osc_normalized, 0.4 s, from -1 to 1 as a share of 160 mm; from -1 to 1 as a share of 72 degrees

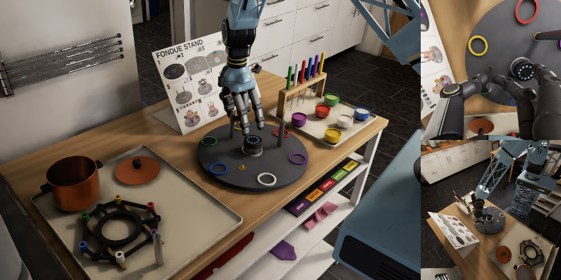R 700 -186 110, 0 -1 -100, -97 23 -1, 10, tips 0 -19 176, 30 94 177, 0 15 177, -30 95 176. Camera 71 637 727, 55 -61 -57, -74 -67 0

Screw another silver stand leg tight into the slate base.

[0.002, -0.003, -0.001, 0.004, 0.003, 0.336, 0.78, 0.000, -0.036, -0.002, 0.000, 0.000, 0.000, 0.000, 0.028, -0.003, 0.000, 0.000, 0.000]
